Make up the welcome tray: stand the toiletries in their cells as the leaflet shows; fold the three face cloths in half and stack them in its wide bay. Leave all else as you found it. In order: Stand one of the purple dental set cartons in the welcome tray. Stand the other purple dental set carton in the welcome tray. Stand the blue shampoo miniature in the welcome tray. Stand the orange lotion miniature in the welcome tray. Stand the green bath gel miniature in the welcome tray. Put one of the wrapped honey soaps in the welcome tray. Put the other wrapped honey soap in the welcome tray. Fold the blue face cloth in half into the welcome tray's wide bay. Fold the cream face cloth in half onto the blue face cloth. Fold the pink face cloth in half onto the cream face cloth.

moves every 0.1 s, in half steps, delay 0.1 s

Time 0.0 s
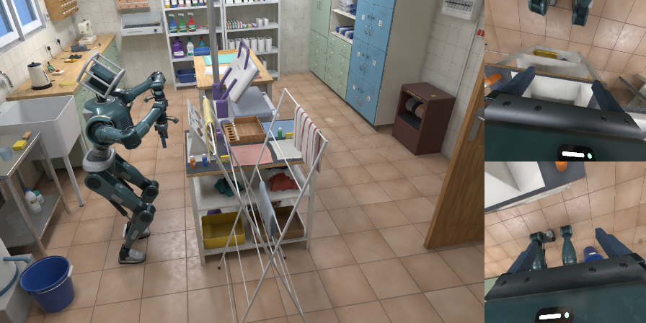C532 R377739697500600501512501401110e356694625 L363731762499600500489500599110e346687834

hold
R500496500 L500496500
R500488500e500488500 L500488500e500488500
R500474500e500472500 L500474500e500472500
R500460500e500460500 L500460500e500460500
R500452500e500456500 L500452500e500456500
R500446500e500452500 L500446500e499452498
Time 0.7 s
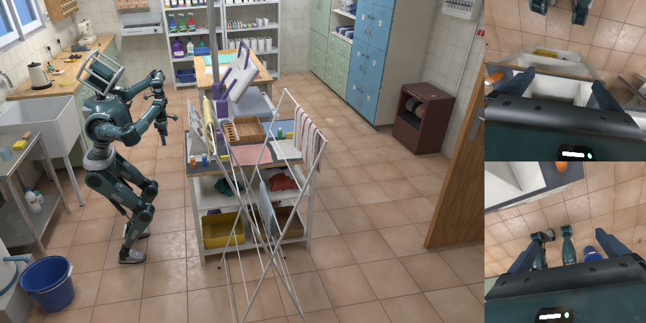C532 R377733697500600501512501401110e356689625 L363726762499600500489500599110e346682834

R500450500e500454500 L500450500e499452498
R500456500e500458500 L500456500e500456500
R500458500e500458500 L500458500e500458500
R500460500e500458500 L500460500e500460500
R500460500e500460500 L500460500e500460500
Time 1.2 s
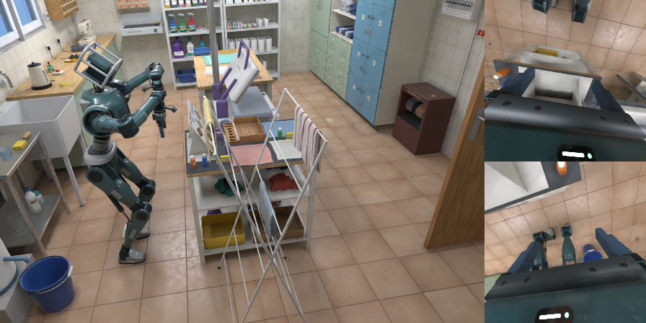C532 R377721697500600501512501401110e356677625 L363713762499600500489500599110e346670834

R500458500e500458500 L500458500e500458500
R500458500e500458500 L500458500e500458500
R500460500e500458500 L500460500e500460500
R500462500e500460500 L500462500e500462500
R500464500e500462500 L500464500e500462500
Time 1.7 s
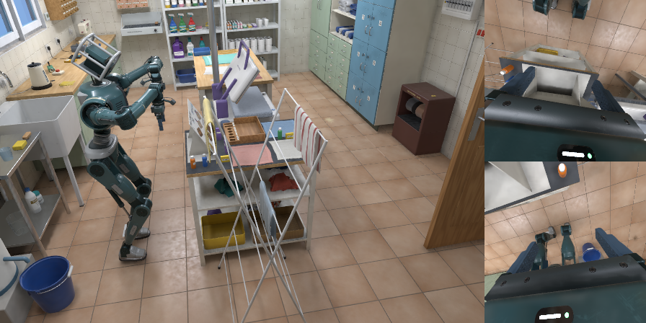C532 R377710697500600501512501401110e356667625 L363702762499600500489500599110e346659834

R500462500e500462500 L500462500e500462500
R500462500e500462500 L500462500e500462500
R500464500e500464500 L500464500e500464500
R500474500e502468499 L500474500e501468502
R500488500e502480499 Le501480502
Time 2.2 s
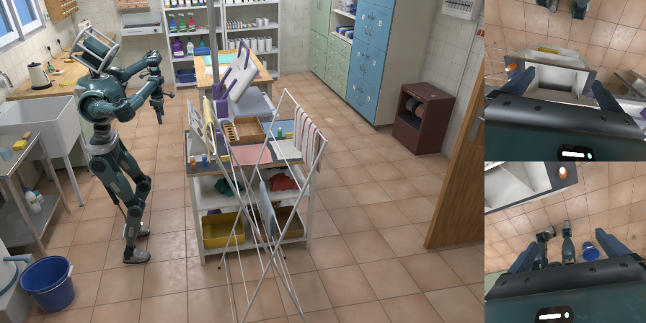C532 R377700697500600501512501401110e356657625 L363693762499600500489500599110e346650834

L500498500
hold
R500498500
hold
hold
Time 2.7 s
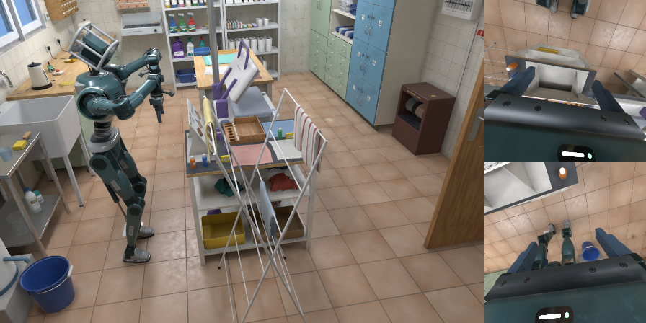C532 R377699697500600501512501401110e356654625 L363691762499600500489500599110e346647834

B502501504
B506503514
B511505526
B516508538
B520511549
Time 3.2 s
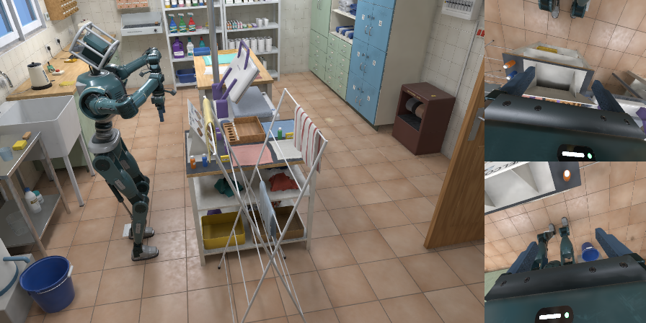C532 R380699701500600501515501401110e362654629 L363691766500600500485499599110e344647838

B524513558
B527515566
B530516573
B532518578
B533518580
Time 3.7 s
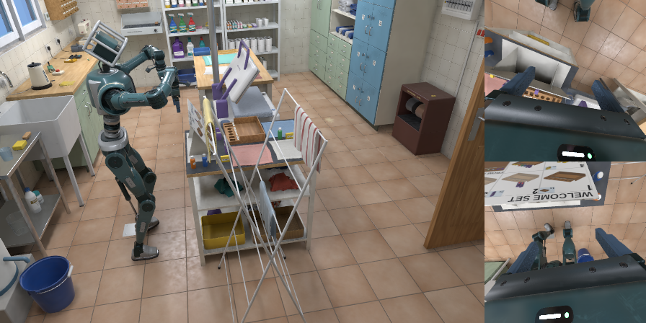C532 R396699732500600501536501407110e393654658 L366691792499600500464500593110e331647858

B534519582
B533519581
B532518578
B530517574
B528515568
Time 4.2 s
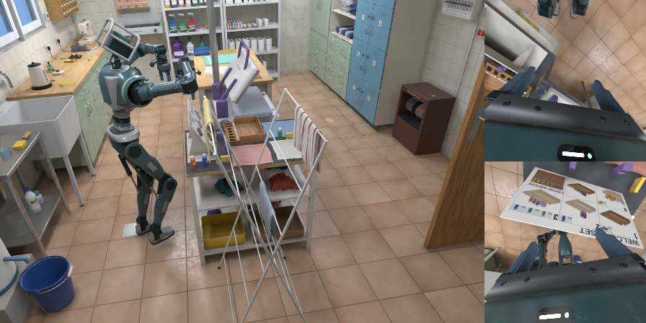C532 R406699779499600500561501421110e424654706 L360691827499600500439500579110e308647880

B524513559
B520511550
B517509541
B513506530
B508503518
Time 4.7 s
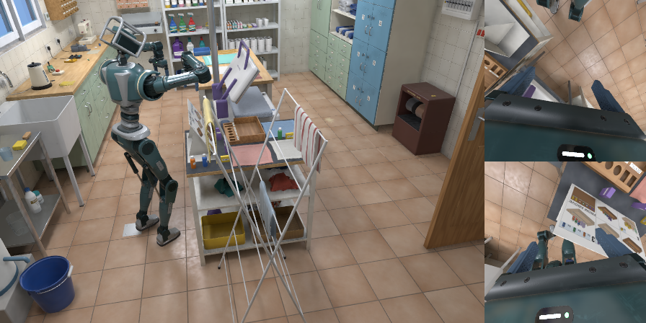C532 R404699812499600500576501435110e437654745 L349691850499600500424500565110e287647891

hold
hold
hold
hold
hold
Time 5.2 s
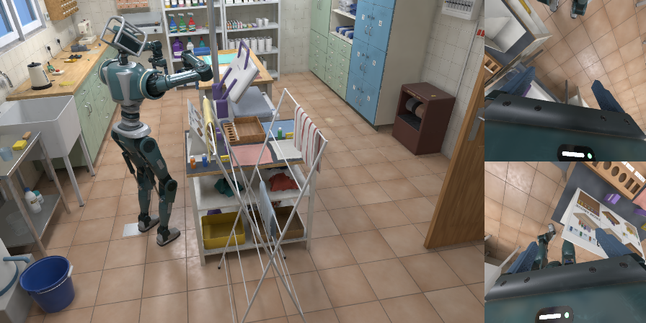C532 R404699817499600501578501438110e439654751 L347691853499600500422500563110e284647892

hold
hold
R507502492500502500500
R517504483500504500495
R526506471500506500500
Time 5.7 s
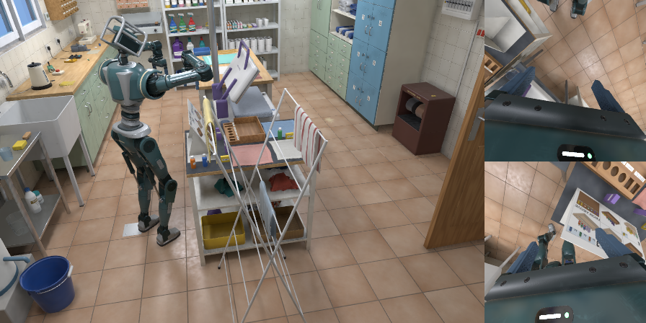C532 R405699816499600501578501437110e439654751 L347691853499600500422500563110e284647892

R533508461500508500491
R542510452500510500500
R549512445500512500487
R552512442500514500500
R554512441499514498496
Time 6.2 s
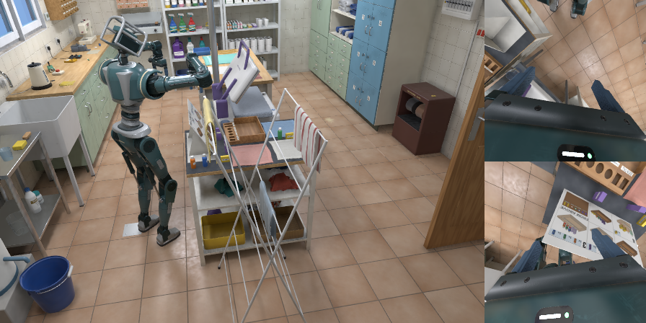C532 R415701805499600501572501431097e439658736 L348691853499600500422500563110e284647892

R552512442497512500500
R552514442497512500495
R552514442500512500500
R554512441500514500496
R554512441500514500500
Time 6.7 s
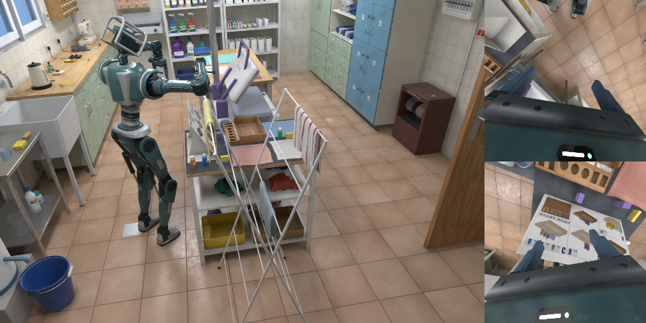C532 R428705790499600501564501423084e434663718 L348691853499600500422500563110e284647892

R552512442499512498496
R552512442499512498500
R550512443499512498496
R554514441500514500500
R554514441500514500495
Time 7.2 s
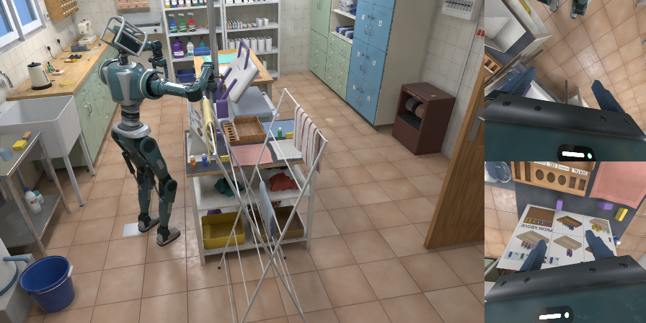C532 R442708775500600500554500416076e427667704 L348691853499600500422500563110e284647892

R549516445500512500500
R544520445499512498500
R538530447499512498500e480512475 Le498500501
R532540452499510498496
R525550457500510500500
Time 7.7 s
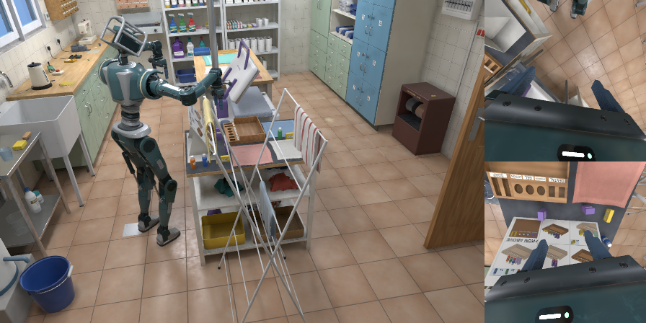C532 R454714761500600500544500410067e420669695 L347691853499600500422500563110e284647892

R519560459498508501500
R515564459500508500500
R513564461499508498497
R513566461499510498500
R515566462500510500500
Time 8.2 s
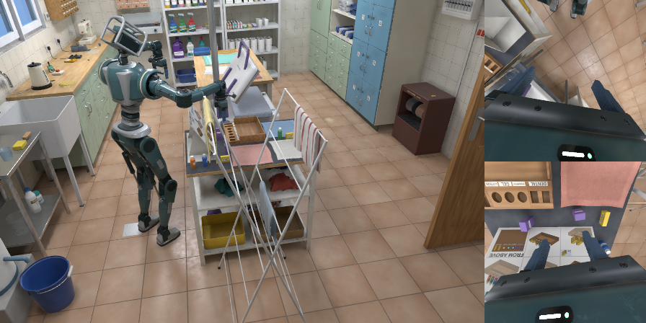C532 R459730750500600500537500407064e415670690 L347691853499600500422500563110e284647892

R513566461500508500500
R513564461500508500497e490504493
R512558466500508500500
R512550472
R507536480499504498500
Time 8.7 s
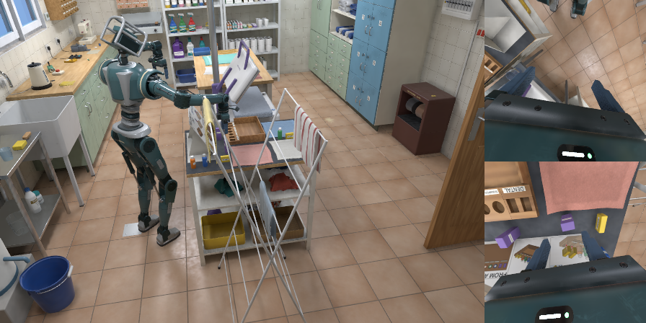C532 R463746741499600500530500404061e413670688 L347691853499600500422500563110e284647892

R505526484
R501514492500502500500
hold
hold
hold
R501506502500500500497
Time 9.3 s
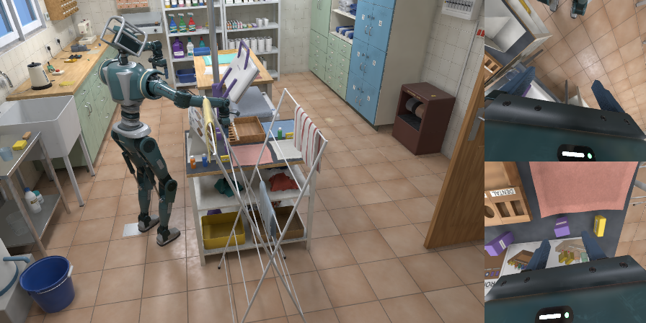C532 R463751738500600500528500404061e414670689 L348691853499600500422500563110e284647892

R501512502500500500496
R501522502
R500528503502500499497
R498536504
R500540503499498498500
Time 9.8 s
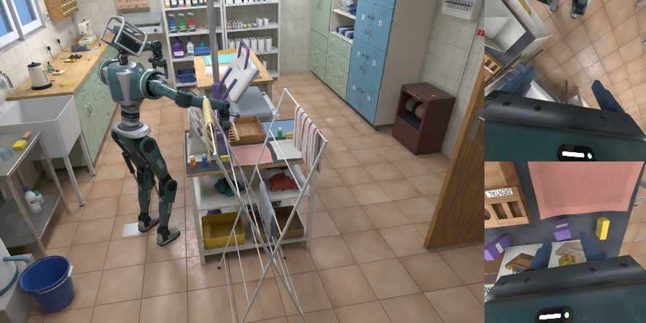C532 R463756739500600501528501404054e415670690 L348691853499600500422500563110e284647892

R500544503
R501544504500498500496
R500540503
R500532500
R500524500
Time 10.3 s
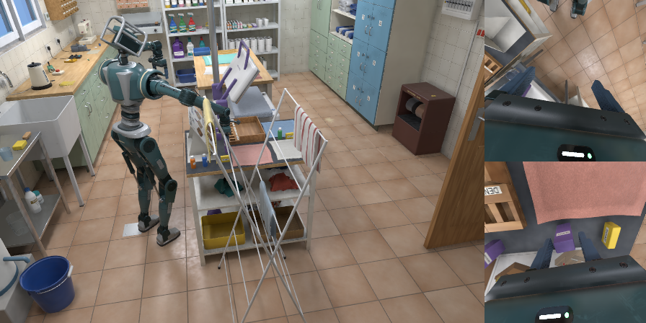C532 R463767739500600500529500404050e420670694 L348691853499600500422500563110e284647892

R499518498
R500510500
hold
hold
hold
R500500500500500500497
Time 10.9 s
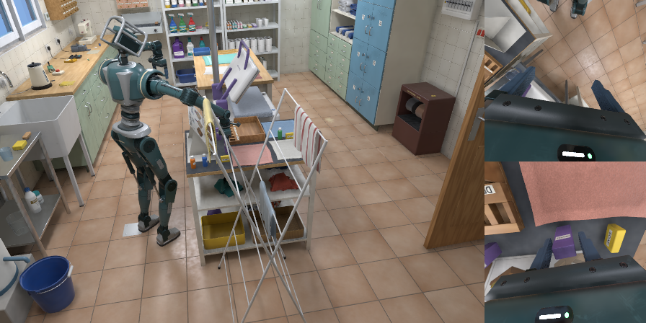C532 R463770739500600500529500404050e421670696 L348691853499600500422500563110e284647892

hold
R500500500500500500497
hold
R500500500500500500497
hold
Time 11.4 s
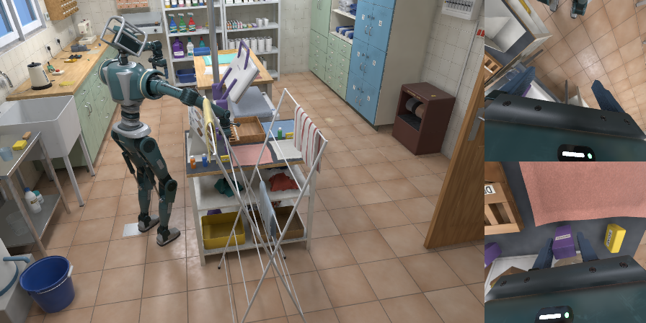C532 R463770739500600500529500404041e421670696 L348691853499600500422500563110e284647892

R500500500500500500497
hold
R500500500500500500497
hold
R500500500500500500497
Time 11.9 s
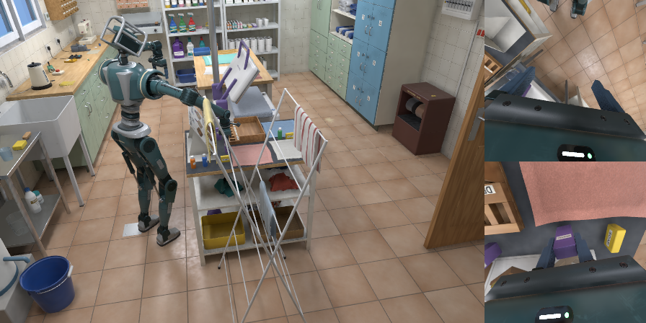C532 R463770739500600500529500404035e421670696 L348691853499600500422500563110e284647892

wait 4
R500500500500500500497
hold
hold
R500488500500502500500
R500474500500506500500
R500460500500510500500
R500452500500512500500e479502481
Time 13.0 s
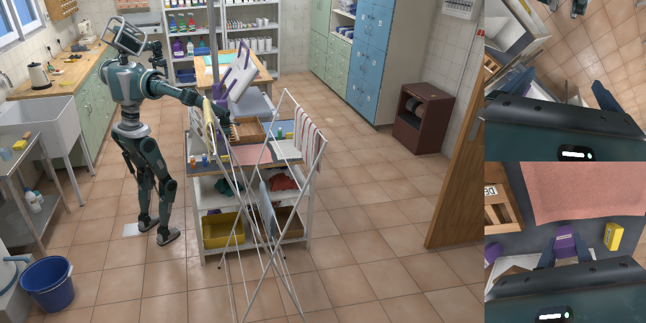C532 R463768739500600500527500404033e420670695 L348691853499600500422500563110e284647892

R502450506500516500500e481504481
R503458508500520500500
R504476512500524500500
R505490516500528500500
R506498518499528498500
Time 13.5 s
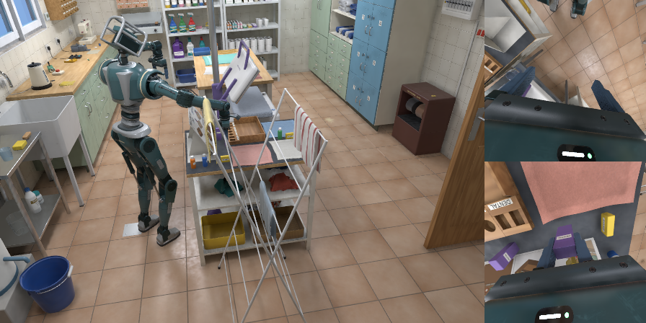C532 R464757741500600500512500401033e417670691 L347691853499600500422500563110e284647892

R505500516499528498500
R505498516500528500500
R506498518500528500500
R506498518500528500500
R506498518500528500500
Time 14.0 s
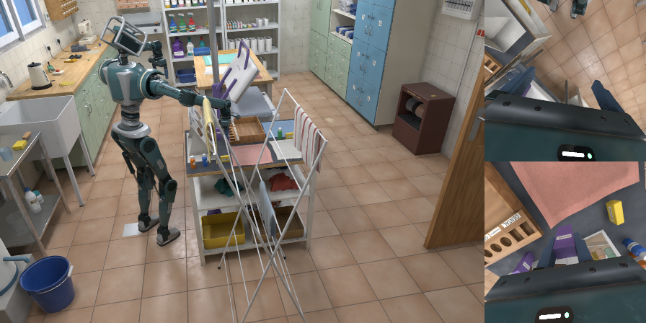C532 R465756745500600500486500401033e420670695 L347691853499600500422500563110e284647892

R506498518502528499500
R506498518502528499500
R505498516500528500500
R505498516500528500500
R505500516500528500500
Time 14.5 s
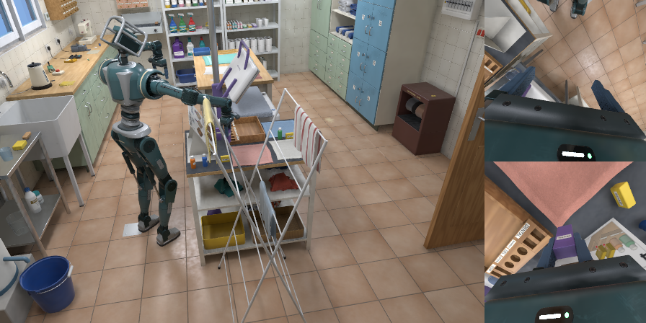C532 R467756750500600500461500408033e423670698 L348691853499600500422500563110e284647892

R504500519500528500500
R504498519500530500500
R505498516499528498500
R505498516499528498500
R506498518502528499500
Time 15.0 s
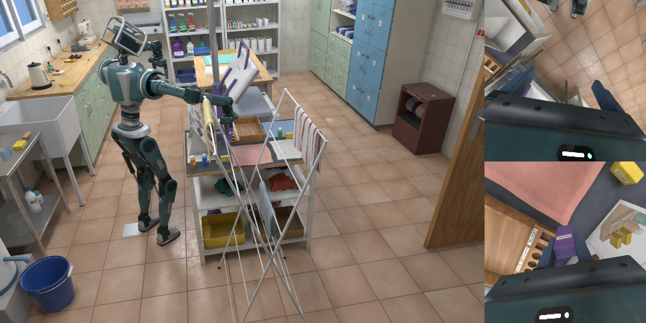C532 R468756754500600500439500421033e425670701 L348691853499600500422500563110e284647892

R506498518502528499500
R506498518500528500500
R505498516500528500500
R505498516500528500500
R506498518500528500500
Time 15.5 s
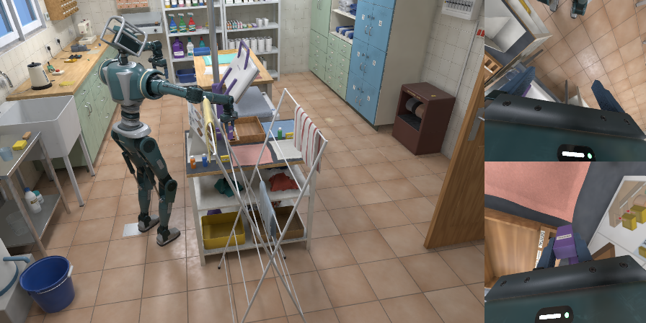C532 R469755759500600500421500439033e428670704 L348691853499600500422500563110e284647892

R506498518500528500500
R506498518502528499500
R506498518502528499500
R505500516499528498500
R505502516499528498500
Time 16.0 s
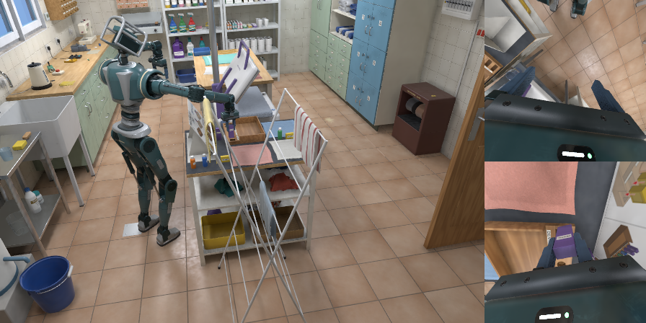C532 R470755764500600500408500461033e430670708 L348691853499600500422500563110e284647892

R504512519500524500500e514498522
R504522519500520500500e516496525
R506526518500516500500
R503524515500512500500
hold
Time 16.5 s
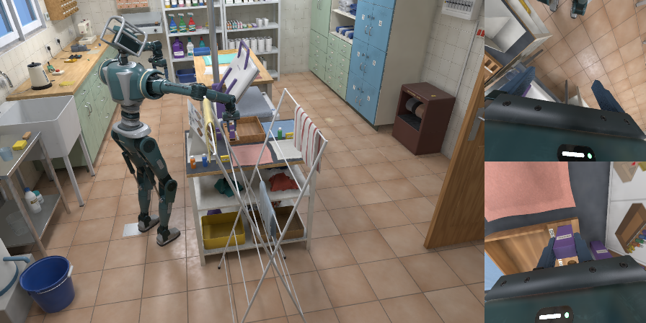C532 R472758768500600500402500481033e433670714 L347691853499600500422500563110e284647892

hold
R500500500502500499500
hold
hold
hold
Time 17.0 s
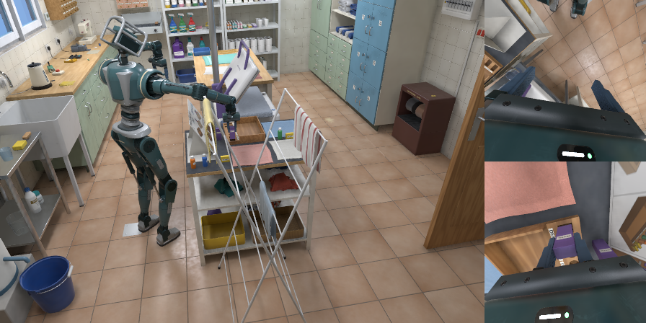C532 R472760769500600500401500484033e433671715 L348691853499600500422500563110e284647892

R500502500
R500504500
R500506500
R501508502
R500510503
R498512501
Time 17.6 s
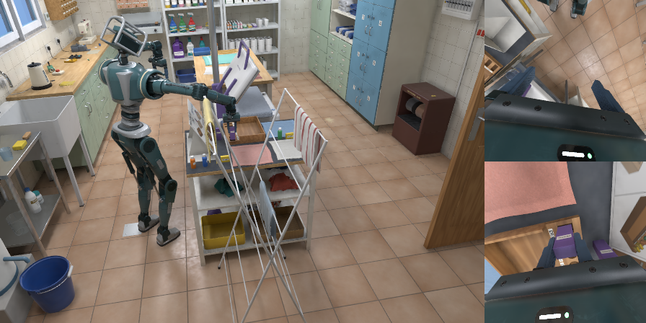C532 R472762770500600500401500484033e434671716 L348691853499600500422500563110e284647892

R500512500
R502512499
R500512500
R500512500
R500512500
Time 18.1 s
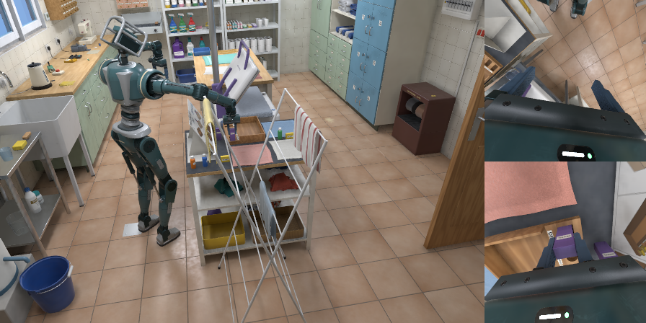C532 R472765770500600500401500484033e434672717 L348691853499600500422500563110e284647892

R500512500
R500512500
R500510500
R500512500
R500500500
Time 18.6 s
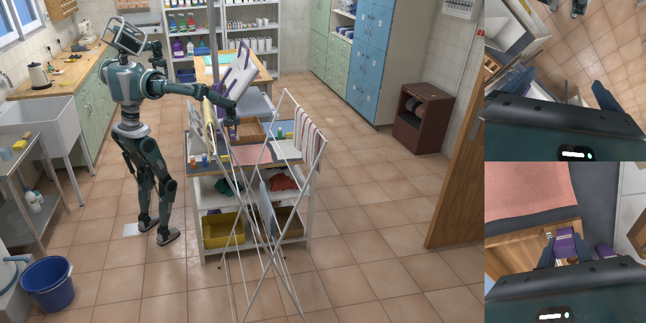C532 R472768770500600500401500484033e435672718 L347691853499600500422500563110e284647892

hold
hold
hold
hold
hold
R500500500498500501517
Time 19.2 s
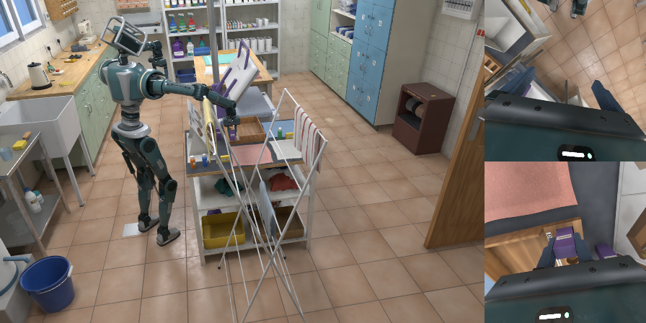C532 R472768770500600500401500484033e435672718 L347691853499600500422500563110e284647892

hold
hold
hold
hold
hold
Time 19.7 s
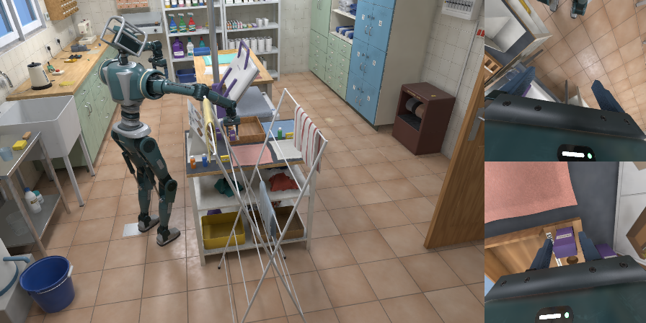C532 R472768770499600499401499484050e435673719 L348691853499600500422500563110e284647892

R500490500
R500480500
R500466500502500499500
R500458500
R498448501
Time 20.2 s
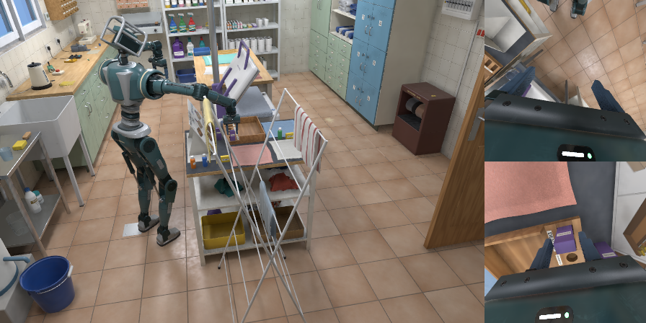C532 R472764770500600500401500484050e434672717 L348691853499600500422500563110e284647892

R495444504
R485452511
R473468520500502500500
R458486528
R449498532502502499500
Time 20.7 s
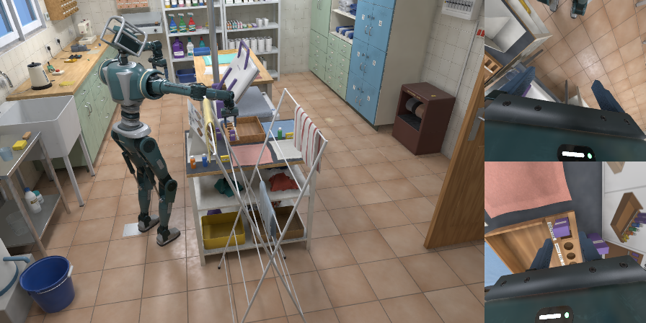C532 R469752772500600500401500484050e432670712 L347691853499600500422500563110e284647892

R444504536500502500500
R443504537500502500500
R445504537500502500500
R448508533
R456518527500502500500
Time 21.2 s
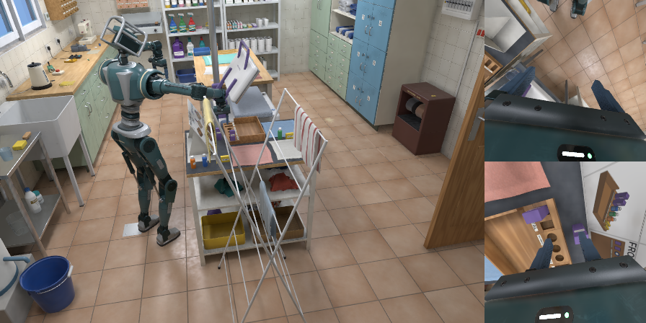C532 R455752780501600500401501486050e433670714 L348691853499600500422500563110e284647892

R470532520
R483548510e512502526
R494558502
R500556500
R499550498
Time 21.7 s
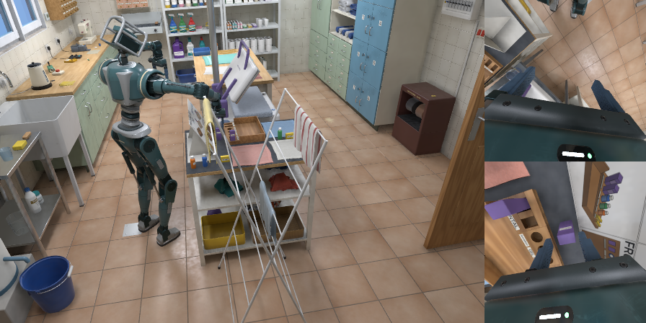C532 R448761785501600500401501487050e435671720 L348691853499600500422500563110e284647892

R500536500
R500526500
R500514500
hold
hold
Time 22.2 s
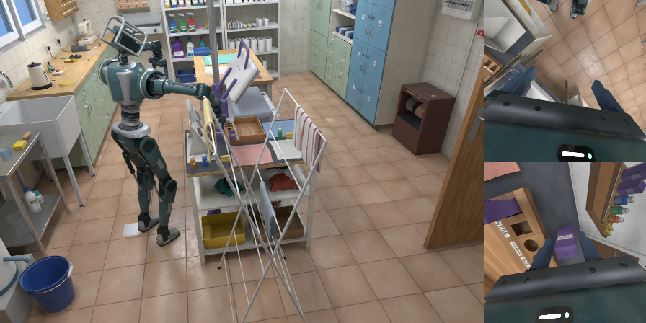C532 R448770785501600500401501487050e436674723 L348691853499600500422500563110e284647892

hold
R500500500500500500497
hold
R500500500500500500497
hold
R500500500500500500497
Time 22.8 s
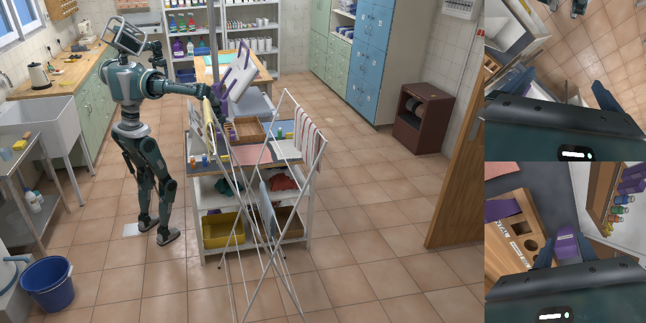C532 R448770785501600500401501487044e436674723 L348691853499600500422500563110e284647892

hold
R500500500500500500497
hold
R500500500500500500497
hold
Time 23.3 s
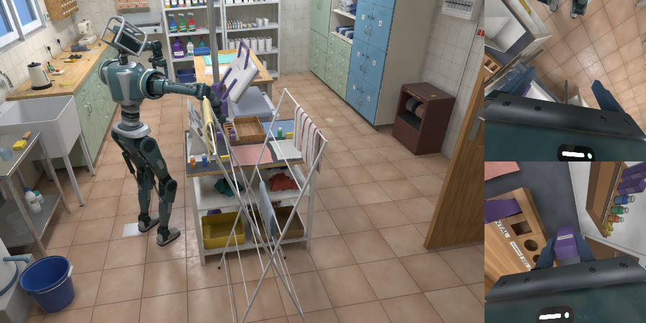C532 R448770785501600500401501487035e436674723 L348691853499600500422500563110e284647892

R500500500500500500497
hold
R500500500500500500497
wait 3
R500492500
R500482500
R501472502
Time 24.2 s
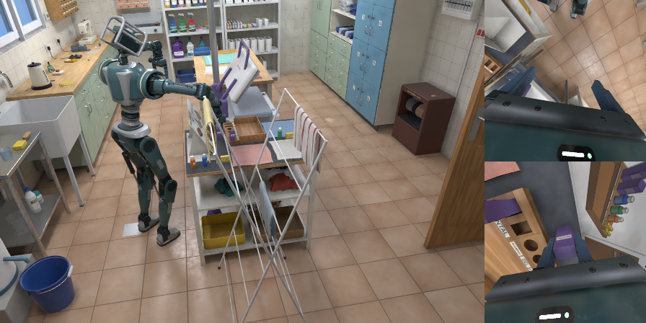C532 R448770785501600500401501487033e436673723 L348691853499600500422500563110e284647892

R503464500
R503456500
R506454498501500502500
R521464495
R533476491
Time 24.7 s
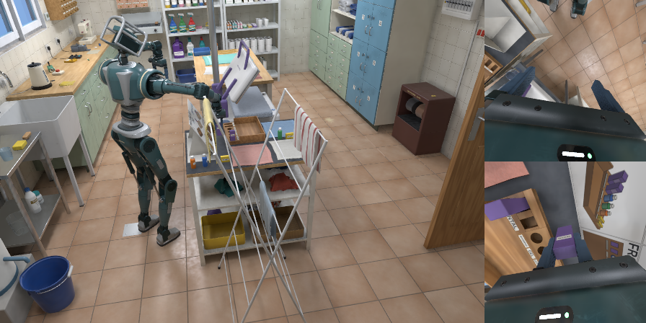C532 R448760785500600500401500487033e435671719 L348691853499600500422500563110e284647892

R545488487500498500500
R552496487
R554498486500498500500
R553498488498498501500
R552500487499498498500
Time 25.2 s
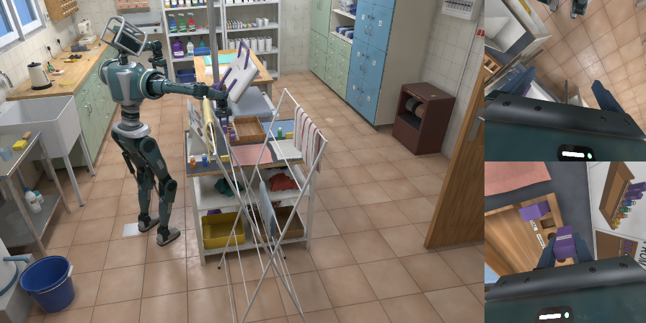C532 R460757782500600501401500486033e435671718 L348691853499600500422500563110e284647892

R548504487499498498500
R535514490500498500500
R519522496500498500500
R508524497
R502520499
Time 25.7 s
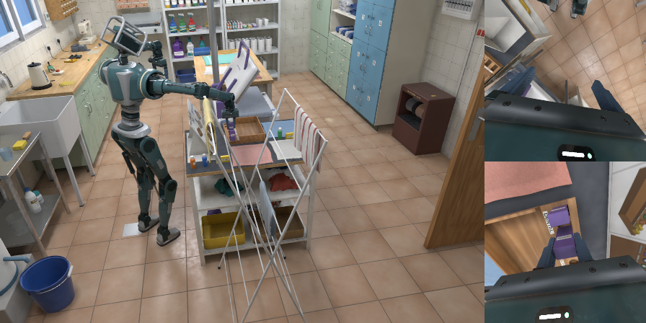C532 R470759779500600500401500484033e436672721 L348691853499600500422500563110e284647892

R500512500
hold
hold
hold
Re502494503
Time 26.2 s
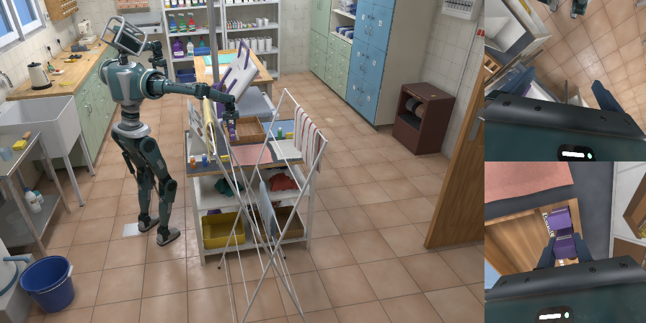C532 R470762779500600500401500484033e436672722 L348691853499600500422500563110e284647892

R500502500
R500504503
R500508500
R500510500
R499512498
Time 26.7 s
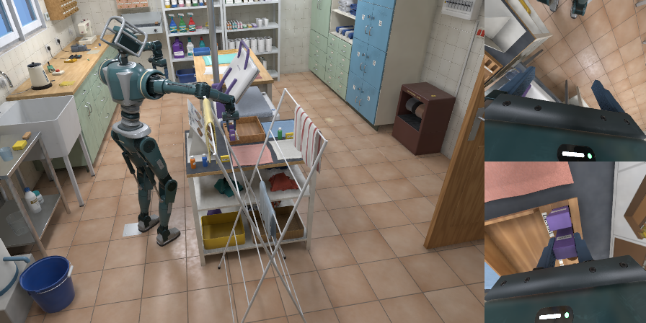C532 R470763779500600500401500484033e436672723 L348691853499600500422500563110e284647892

R500512500
R500512500
R500510500
R500512500
R500512500
